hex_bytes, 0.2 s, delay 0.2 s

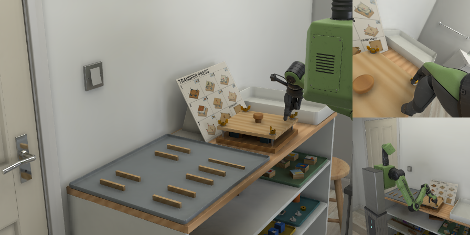R 428 664 2012, -15 99 1, 39 6 92, 39, tips 15 8 124, 14 80 125, 6 43 74, -10 40 66. Base. Camera 766, -1 31 95, 100 2 0

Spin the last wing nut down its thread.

8028717F47D87EF8109378008008007FA82080C800800800800800800800800800
